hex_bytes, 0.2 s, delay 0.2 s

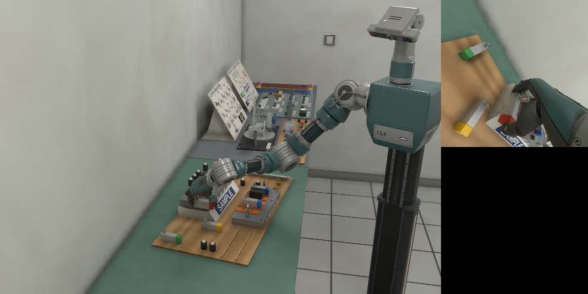R -70 854 1547, 14 88 45, -96 0 30, 71, tips 15 5 125, 24 91 125, 6 90 125, -10 40 58, -21 40 53. Base. Camera 959, 0 38 93, 100 1 0

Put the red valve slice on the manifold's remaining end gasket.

7377487628058818126A78008008008008008008008008007F48097F7800800800800800800
